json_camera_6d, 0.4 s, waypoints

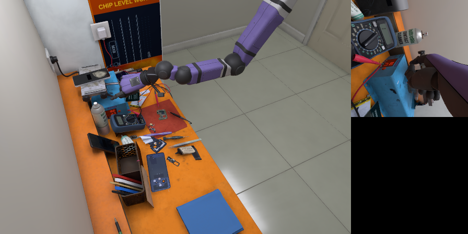R -229 -109 1121, -46 19 87, -84 24 -49, 0, tips 32 78 95, 29 111 115, 5 29 74, -8 26 68, -19 29 65. Base. Camera 877, 0 -67 -74
{"arm": {"position": [-0.229, -0.109, 1.121], "rotation": [0.301, 0.953, -0.045, -0.838, 0.242, -0.490], "gripper": 0.000, "thumb": [0.032, 0.078, 0.095], "index": [0.029, 0.111, 0.115], "middle": [0.005, 0.029, 0.074], "ring": [-0.008, 0.026, 0.068], "little": [-0.019, 0.029, 0.065]}, "base": [0.000, 0.000, 0.000]}

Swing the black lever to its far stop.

{"arm": {"position": [-0.218, -0.122, 1.134], "rotation": [0.301, 0.953, -0.045, -0.838, 0.242, -0.489], "gripper": 0.000, "thumb": [0.032, 0.078, 0.095], "index": [0.029, 0.110, 0.115], "middle": [0.005, 0.029, 0.074], "ring": [-0.009, 0.026, 0.069], "little": [-0.018, 0.028, 0.065]}, "base": [0.000, 0.000, 0.000]}
